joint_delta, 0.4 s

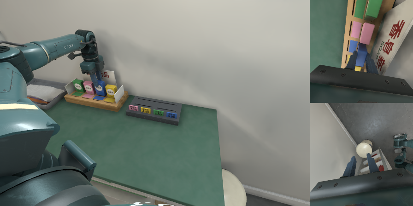R joints 84 58 -71 115 -99 102 147, 446 -263 184, 20 -8 -98, -98 3 -20, 32. L joints 98 76 -102 59 -87 87 94, 425 637 110, 0 2 -100, 93 36 1, 26. Torso joints 349. Base. Head 36 40. Camera 98 50 487, 62 45 -64, 59 -81 0

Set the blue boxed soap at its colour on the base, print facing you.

L495500499501502494500496 E499500
